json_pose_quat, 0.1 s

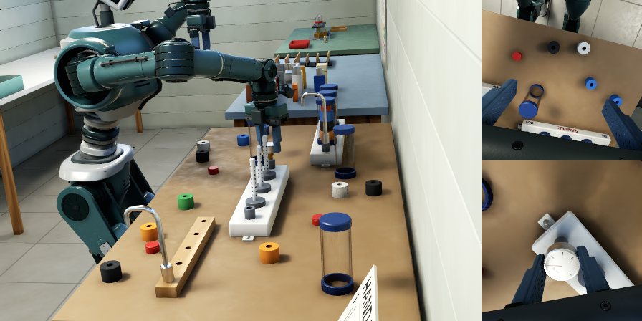R 486 -109 95, 3 2 -100, 88 -48 1, 39. L 267 109 317, 0 0 -100, 0 100 0, 110. Base. Camera 753 -1750 588, -20 93 -30, 98 18 -8
{"right": {"position": [0.486, -0.109, 0.095], "rotation": [0.003, -0.859, -0.512, -0.017], "gripper": 0.039}, "left": {"position": [0.267, 0.109, 0.317], "rotation": [0.001, -0.001, 1.000, -0.001], "gripper": 0.110}, "base": [0.000, 0.000, 0.000]}

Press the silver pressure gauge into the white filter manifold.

{"right": {"position": [0.486, -0.109, 0.084], "gripper": 0.029}}
